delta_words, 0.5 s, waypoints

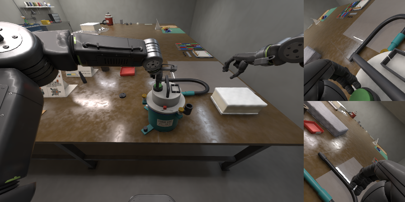R 343 217 414, -5 97 25, -20 -25 95, 32, tips 12 17 105, 20 62 105, 5 61 105, -8 34 55, -18 33 50. L 32 286 430, 3 100 1, -19 2 -98, 37, tips 12 -12 105, 20 -61 105, 5 -62 105, -8 -36 47, -18 -35 43. Base. Head 0 43. Camera 570, 0 68 73, 100 0 0

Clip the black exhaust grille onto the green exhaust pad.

R right 0 tipaway 0 open 1t500500500i500501500r500500499l500500500 L up 39 tipaway 0 open 15t500505500i500490500m500491500r500503507l500501504 B500500500 E501500
